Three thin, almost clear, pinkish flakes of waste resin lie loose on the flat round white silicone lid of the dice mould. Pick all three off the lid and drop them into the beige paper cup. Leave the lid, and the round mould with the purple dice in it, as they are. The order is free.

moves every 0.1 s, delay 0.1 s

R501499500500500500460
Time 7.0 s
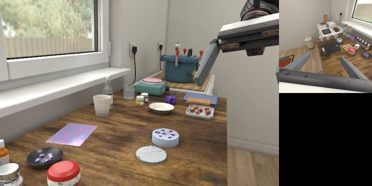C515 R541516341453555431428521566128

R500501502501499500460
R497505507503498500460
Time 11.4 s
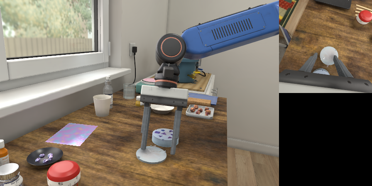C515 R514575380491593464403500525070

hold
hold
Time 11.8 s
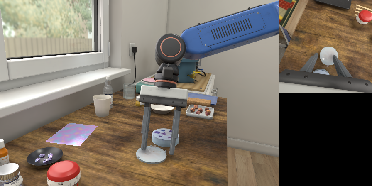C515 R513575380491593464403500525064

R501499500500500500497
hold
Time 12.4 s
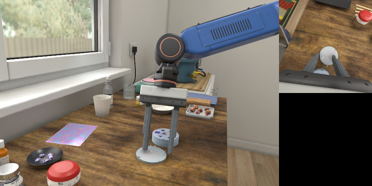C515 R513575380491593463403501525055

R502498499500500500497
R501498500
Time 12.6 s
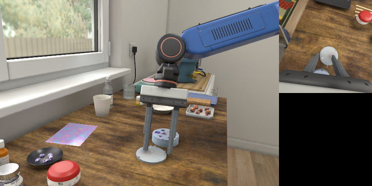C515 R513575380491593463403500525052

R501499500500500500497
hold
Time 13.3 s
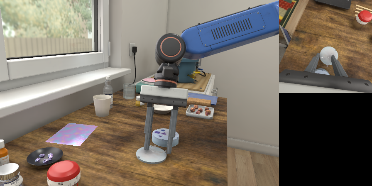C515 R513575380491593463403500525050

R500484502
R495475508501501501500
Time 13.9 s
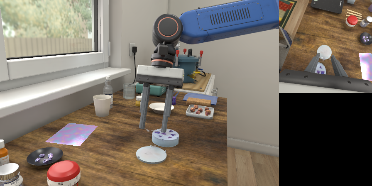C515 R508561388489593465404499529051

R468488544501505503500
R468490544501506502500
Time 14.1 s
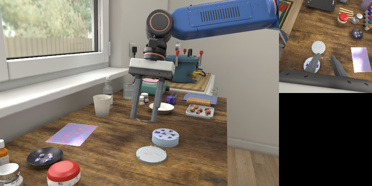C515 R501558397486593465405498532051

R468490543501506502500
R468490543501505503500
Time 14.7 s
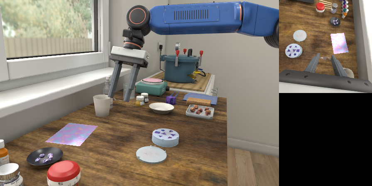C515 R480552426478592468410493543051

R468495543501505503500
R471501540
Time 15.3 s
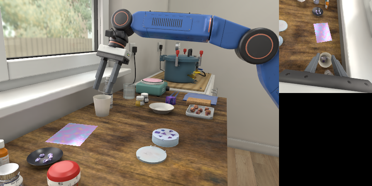C515 R462553451473592470413491549051

hold
hold
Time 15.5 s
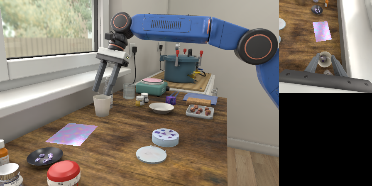C515 R462555451473592471413490549051

hold
R501499499500500500514
R501499499500500500506
hold
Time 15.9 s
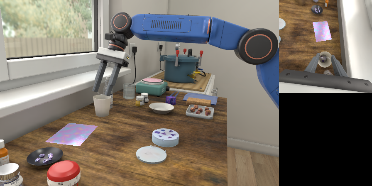C515 R462555451473592471413490549051

hold
hold
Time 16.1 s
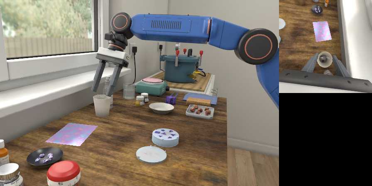C515 R462555451473592471413490549065

hold
hold
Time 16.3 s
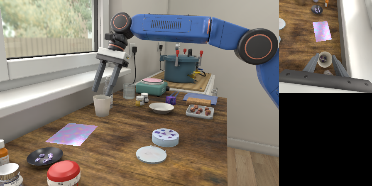C515 R462555451473592471413490549057

hold
R502492498500500500464
R504487496
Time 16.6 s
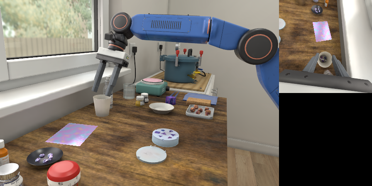C515 R462555451473592471413490549042

R509486488502497501500
R513488479503493501500
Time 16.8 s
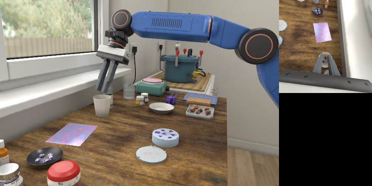C515 R463552450473592471413490549021

R516492474505489501500
R516497475507486501500
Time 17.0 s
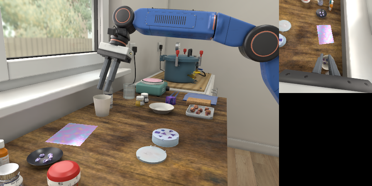C515 R465550445474592472410488542021

R516500474508484501500
R516501474508484501500
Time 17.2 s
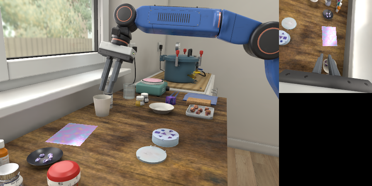C515 R468550439476594474406485531021

R517502475507484501500
R517503475507483501500
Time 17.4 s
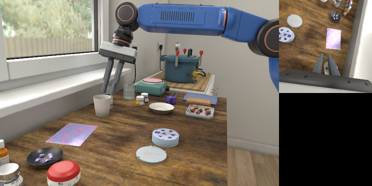C515 R472551433478595477403483519021

R516503475507483501500
R516504476506484500500
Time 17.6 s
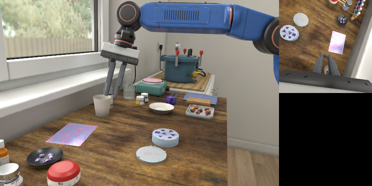C515 R475552428481596479402481505021

R517505476506484500500
R516505476506483500500
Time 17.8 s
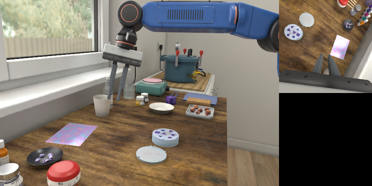C515 R478553423483597482402481492021

R516505475506483499500
R516505476506483499500
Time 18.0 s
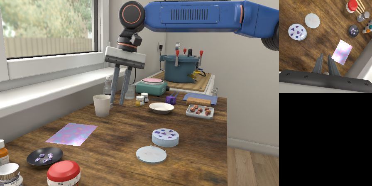C515 R481554418485598484404482478021

R516506476506483499500
R516506477505483499500
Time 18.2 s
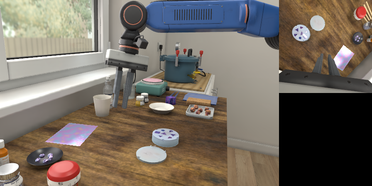C515 R484556412488598487408484465021

R516506477505483499500
R516504476505483499500
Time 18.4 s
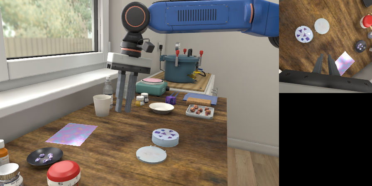C515 R488558407490599489413486453021

R516505477505483498500
R516505477504483498500
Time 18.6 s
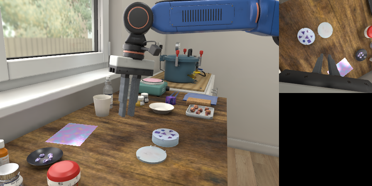C515 R491559402492599492420489442021

R516506477504483498500
R516505477504483497500
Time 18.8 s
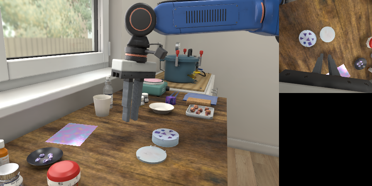C515 R494560397495600494428492431021

R515506477504483497500
R515507478504484497500
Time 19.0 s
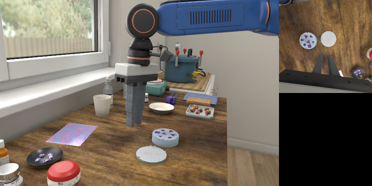C515 R497562392498600497437496422021

R515510477503488498500
R514513477501494499500
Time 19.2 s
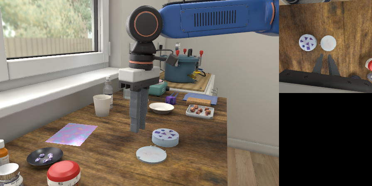C515 R500564387500600500447500416021

R510513484
R506511492
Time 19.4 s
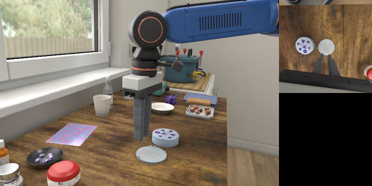C515 R503567383500600500449500414021

R503507497
R501503499
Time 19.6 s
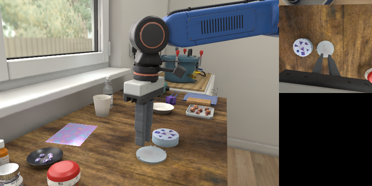C515 R503570381500600500449500414021

R501501500
hold
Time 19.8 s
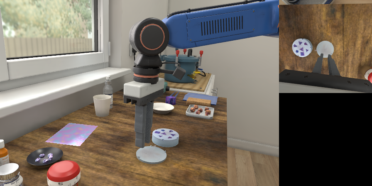C515 R503571381500600500449500414021

hold
R505502497
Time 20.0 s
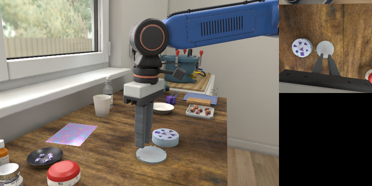C515 R503571381500600500449500414021

R509506495
R510509495
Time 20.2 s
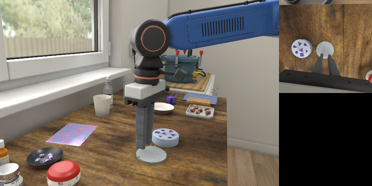C515 R504572381500600500449500414021

R508511497
R505511498
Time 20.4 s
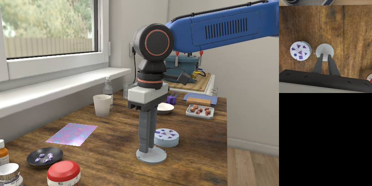C515 R506574380500600500449500414021

R502507499
R501503499
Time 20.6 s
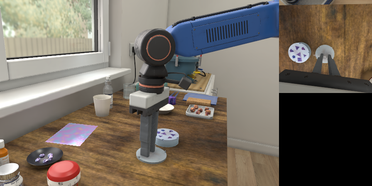C515 R507576380500600500449500414021

hold
hold
hold
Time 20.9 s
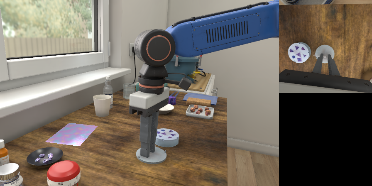C515 R507576380500600500449500414021

R501501499500500500496
hold
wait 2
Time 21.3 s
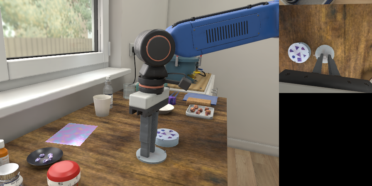C515 R507576380500600500449500414017

R501501500
R501499500
R501496500
R501492500
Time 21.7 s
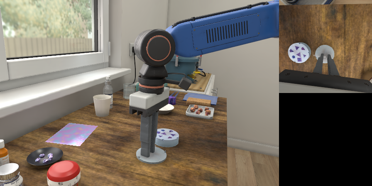C515 R507576380500600500449500414017

R501488499
R501489499
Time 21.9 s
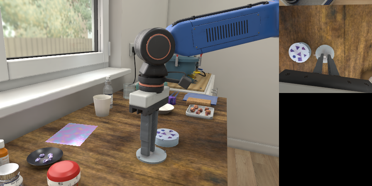C515 R507575380500600500449500414017

R501492500
hold
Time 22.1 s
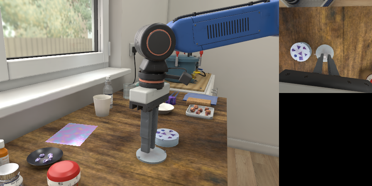C515 R507573379500600500449500414017

hold
hold
